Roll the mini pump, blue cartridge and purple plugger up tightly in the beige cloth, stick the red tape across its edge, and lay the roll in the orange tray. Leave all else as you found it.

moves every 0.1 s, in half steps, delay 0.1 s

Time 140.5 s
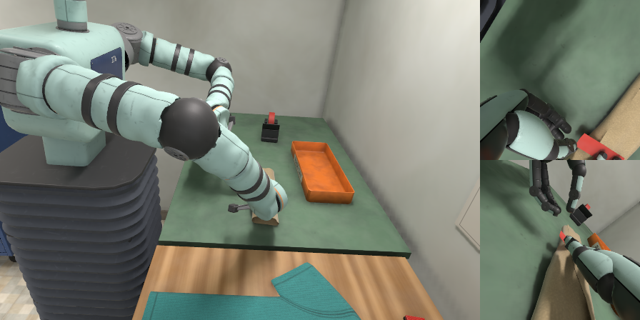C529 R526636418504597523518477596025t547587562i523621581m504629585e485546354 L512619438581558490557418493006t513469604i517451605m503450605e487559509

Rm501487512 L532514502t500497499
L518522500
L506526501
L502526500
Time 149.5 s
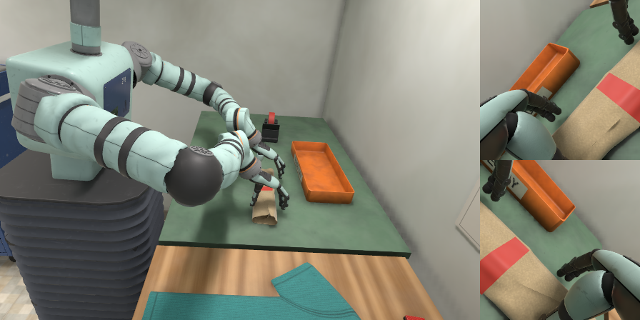C529 R529629419503600499600497494066t513502607i518579607m503584605e486564350 L531628457503600500400503506078t513506604i518415605m503416605e479585528

R498518500502500500500m500502500 L498516500
Rt500486497
Rt501489498
Rt501497499i500497500m500497500 Lt500496500i500504500m500503500
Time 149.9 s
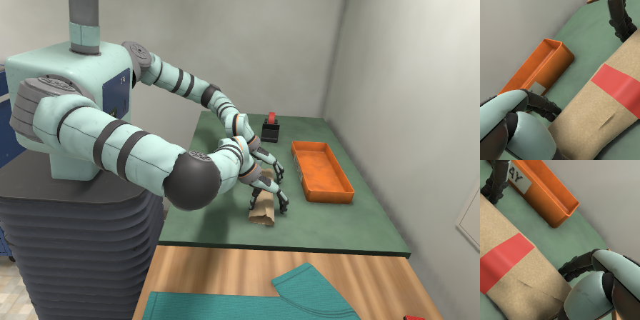C529 R529631419503600500600497494075t512496605i518584605m503584605e486566350 L531632457504600500400504506078t513506604i518415605m503416605e478587528

Rt501503500i500495500m500495500 Lt500494500i500506500m500506500
Rt500504500i500495500m500495500 L498498500500500500500i500505500
Ri500496500m500495500 Lt500494500i500505500m500505500
Rt501503500i500495500m500495500 Lt500493500i500506500m500505500
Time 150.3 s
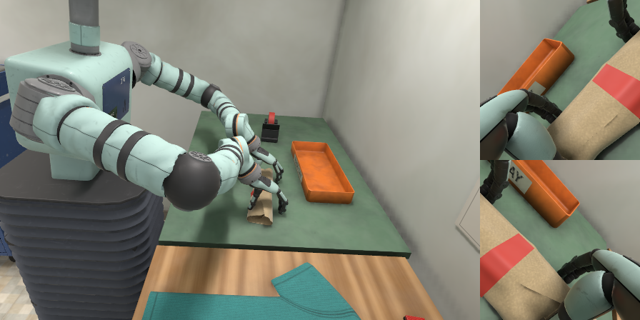C529 R528631419503600500600498494072t512495605i518579605m503580605e486567350 L530632457503600500400503506069t513503604i518421605m503421605e478587528

Rt501504500i500495500m500495500 Lt500493500m500505500
Rt501506500i500495500m500495500 Lt500493500i500505500m500505500
Rt500507500i500495500m500495500 Lt500493500i500505500m500505500
Rt500507500i500495500m500495500 Lt500493500i500505500m500505500
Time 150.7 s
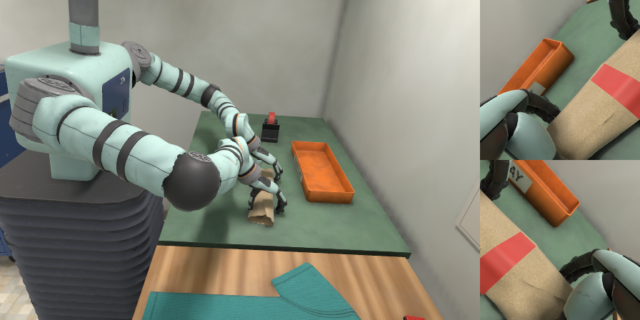C529 R528632419503600500600497494063t512497604i518573605m503573605e486567350 L530632457503600500400503506058t513498604i517428605m503427605e478587528

Rt500508501i500495500m500495500 Lt500493500i500505500m500505500
Rt500507501i500495500m500495500 Lt500493500i500505500m500505500
Rt501507501i500495500m500495500 Lt500493501i500505500m500505500
Ri500495500m500495500 Lt500493501i500505500m500505500
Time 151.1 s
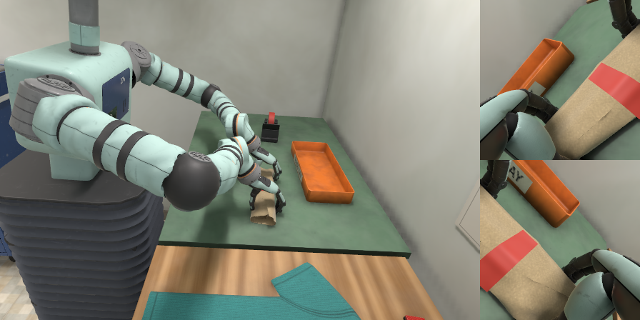C529 R528632419503600500600497494051t512503604i518566605m504567605e486567350 L530632457503600500400503506047t512493604i517434605m503434605e478587528

R498502498i500495500m500495500 Li500505500m500505500
Ri500495500m500495500 Li500505500m500505500
Rt500505500i500495500m500495500 Li500505500m500505500
Ri500494500m500495500 Li500505500m500505500
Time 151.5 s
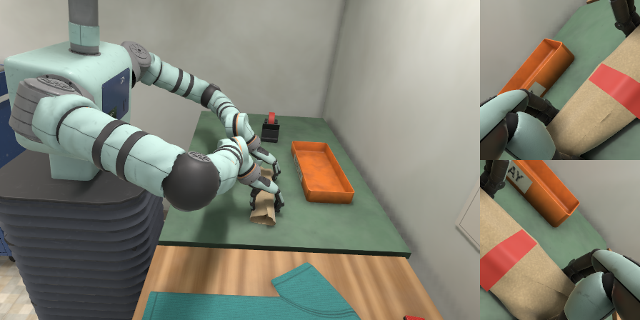C529 R528632419503600500600497494044t513504605i518561605m504561605e486567350 L530632457503600500400503506039t512491605i517440605m503440605e478587528

Ri500494500m500495500 Li500505500m500505500
Rt500506500i500494500m500495500 Lt500494500i500505500m500505500
Ri500493500m500495500 Lt500499500i500506500m500505500
Ri500492499m500495500 Li500507500m500506500
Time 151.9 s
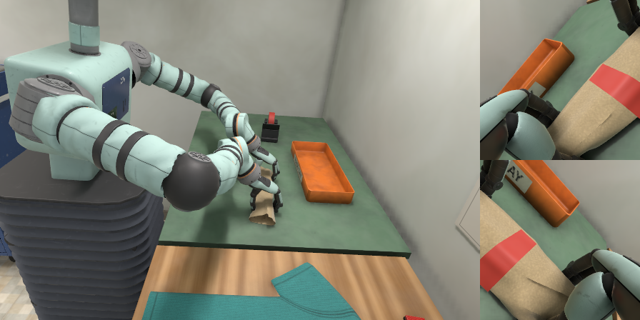C529 R528632419503600500600497494038t513505604i518557606m504555605e486567350 L531632457503600500400503506036t512491605i518443606m503443606e478587528

Rt500501500i500497499m500494500 Li500508499m500507499
Rm500494500 Lt500499500i500509499m500508499
Rt500502500m500494499 Lt501499500i500505499m500508499
Rm500494499 Lm500508499
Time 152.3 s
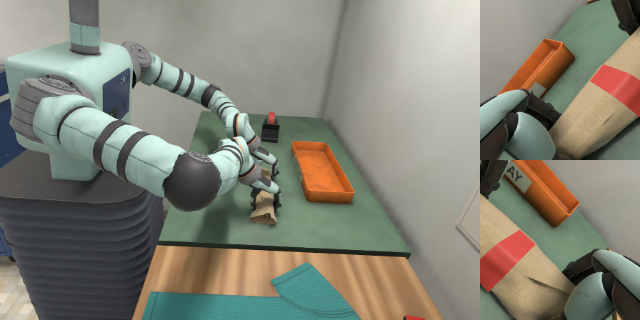C529 R528632419503600500600497494034t512505604i518554605m504548606e486567350 L531632457504600500400504506036t512496604i518448607m503448607e478587528

Rm500494500 Lt500498500m500508499
Rm500494500 Lt500494500i500506498m500504498
Rm500494499 Lt501487500i499509497m501506497
Rm500493499 Lt501480499i499513496m501507496
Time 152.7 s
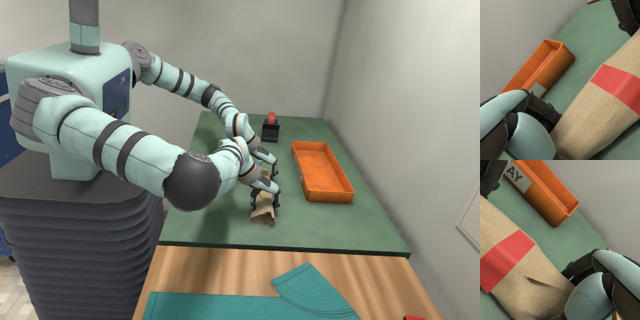C529 R529632419503600500600497494032t512504604i518554605m503544606e486567350 L531632457504600500400504506035t512497604i518449606m503450607e478587528

Rt500506500i500498500m500498499 Lt501479499i499514495m501508496
Rt501513500i500494498m500497498 Lt501479499
Rt501519499i500490497m501495497 Li499514495m500509497
Rt502522498i499490497m501493497 Lt502480499i499515495
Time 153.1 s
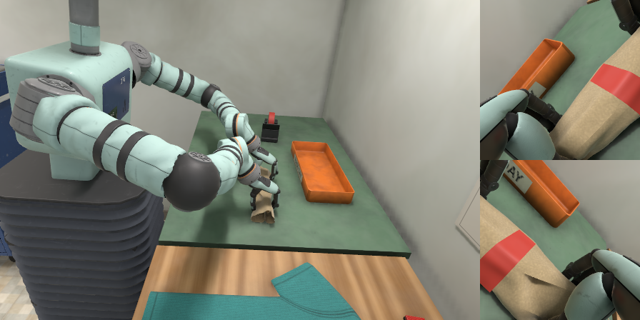C529 R528632419503600500600497494027t512507604i518549604m503542605e486567350 L531632457504600500400504506032t512494604i518450606m504449606e478587528

Ri499492498m501492497 Lm500510496
Rt501521497i499493498 Lt502480498
Ri500493498m500490496
Rt502521497
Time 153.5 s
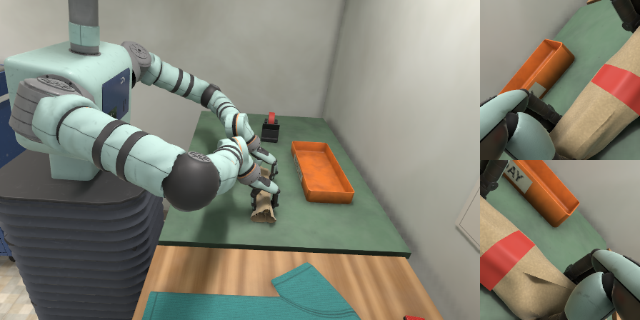C529 R528632419503600500600497494021t512509604i517544603m505542606e486567350 L531632457504600500400504506031t511494604i517450606m504449607e478587528

Rt502521497i500494498 Lt502480498i499516494m500511496
Rt502521497m499490496
Ri499493498
Rt502521497 Li500516494
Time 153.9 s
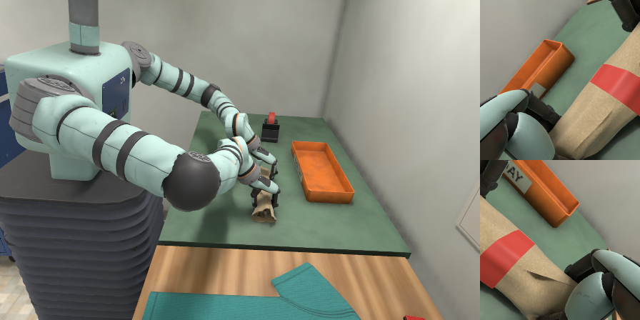C529 R528631419503600500600497494018t512511604i517543603m502541606e486567350 L531632456504600500400504506030t511493604i516450606m503450607e478587528

Rt502522496i500492497
hold
R498502500i500492497 L500500502
R498492500 L500490500t503481499m501511496
R498480500 L498478500
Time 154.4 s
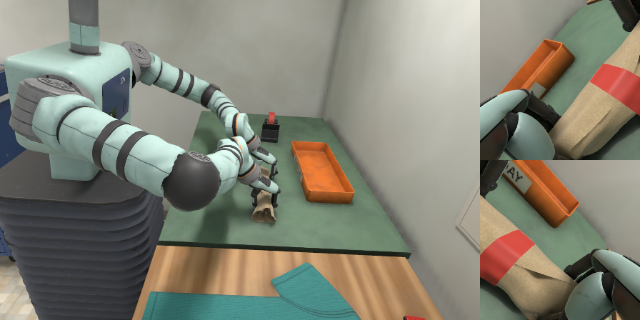C529 R528631419503600500600497494018t511511604i518543604m502540606e486567350 L531632457504600500400504506029t511492603i517451606m503450607e478587528

R498466500t502522496i498491496 L498466500i500516494
R496456500t502522496e504470498 L496458500m501511495
R496444500i499490496 L496446500
R498438502 L498438500t502480498e516466502
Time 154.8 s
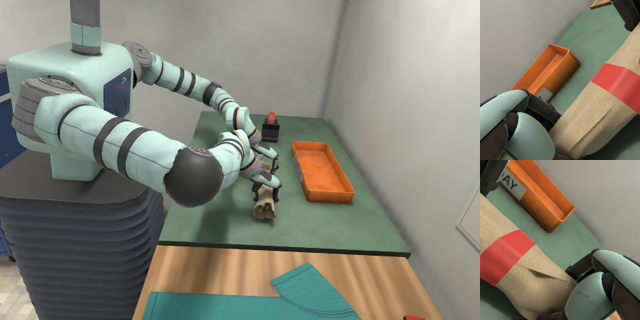C529 R529626419503600500600497494018t512512604i517544604m501541607e486562349 L531626457504600500400504506029t512492604i519451606m503450607e479585529

R498448502t501509500i501501501m502496498 L498450500e514468502
R498464500t501516499i500497499m502494497 L498464500
R498480500t502522496i500492496m502492495 L498480500
Rt502527494i499487495m502490494 L498492500
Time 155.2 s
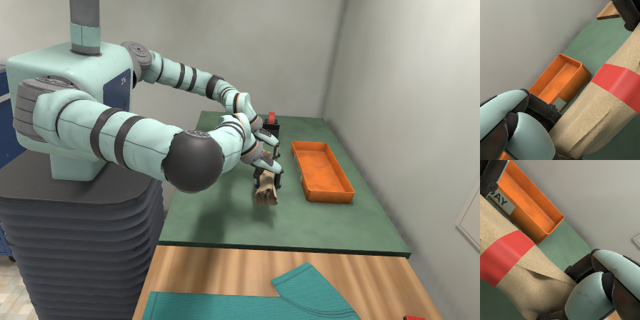C529 R528615419503600500600497494019t512512605i518546606m502542608e487556348 L531615457504600500400504506028t512491604i520451606m503451607e482578529

Rm503489494 Li497516494
R498496500 Lt502484498i497514495m500508497
Lm500508497
Li498514495
